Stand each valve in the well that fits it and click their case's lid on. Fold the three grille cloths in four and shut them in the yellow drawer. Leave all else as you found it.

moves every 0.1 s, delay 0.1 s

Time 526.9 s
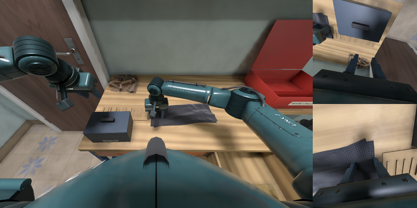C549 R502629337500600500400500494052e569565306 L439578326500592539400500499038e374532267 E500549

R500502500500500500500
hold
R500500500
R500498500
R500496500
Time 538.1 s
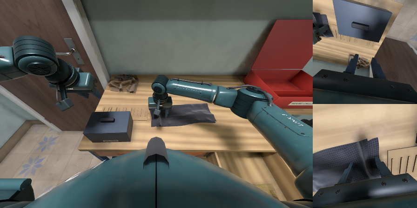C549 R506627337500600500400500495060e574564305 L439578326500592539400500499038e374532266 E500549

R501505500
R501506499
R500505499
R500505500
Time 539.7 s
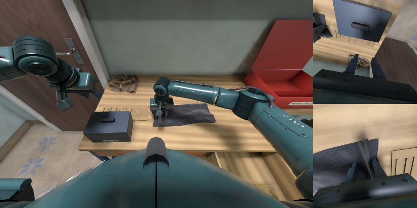C549 R508629337500600500400500494041e575565305 L439578326500592539400500499038e374532267 E500549

hold
R503505500499500500496
hold
R503505500500501500497
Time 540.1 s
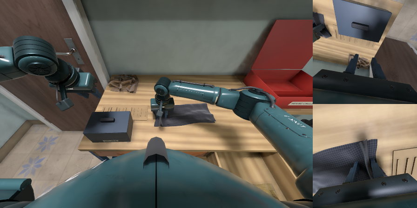C549 R509629337500600500400500494033e576565305 L439578326500592539400500499038e374532267 E500549

hold
R503505499
R503505499499500500500
hold
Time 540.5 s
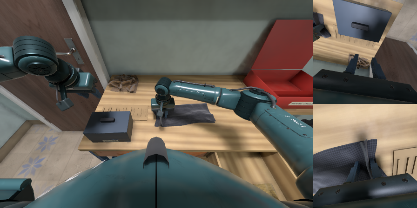C549 R510629337500600500400500494030e576565304 L439578326500592539400500499038e374532267 E500549

hold
R503505500500500500496
R503505500500500500492
R504505500
R502505499499500500496
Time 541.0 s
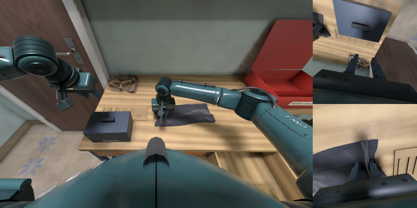C549 R510629338500600500400500494023e577565304 L439578326500592539400500499038e374532267 E500549

R503505499e502498500
R502505499500500500495
R503505499
R502505499499500500495
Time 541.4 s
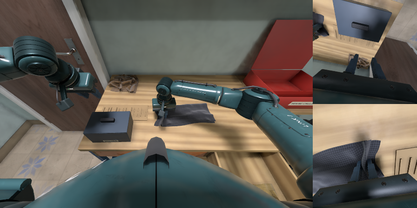C549 R511629338500600501400500494015e578564304 L439578326500592539400500499038e374532267 E500549

R503505499
R502505499500500500497
R502505499
R502505499499500500497
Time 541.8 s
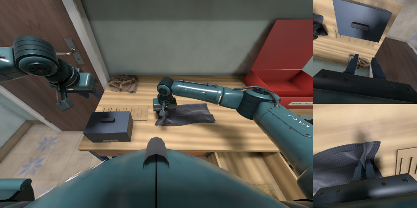C549 R512629338500600501400500494009e578564304 L439579326500592539400500499038e374532267 E500549

R503505499
R504505500
R504505500
R504505500
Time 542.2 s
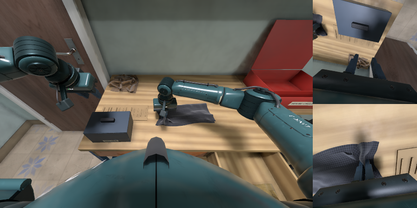C549 R512629338499600500400499494005e579564304 L439579326500592539400500499038e374532267 E500549

hold
hold
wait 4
R503504499
R503503499
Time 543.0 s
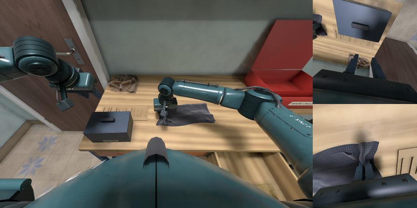C549 R513629338499600500400499494004e579564304 L439579326500592539400500499038e374532267 E500549

R502500500
R501497500
R500492500
R499488500
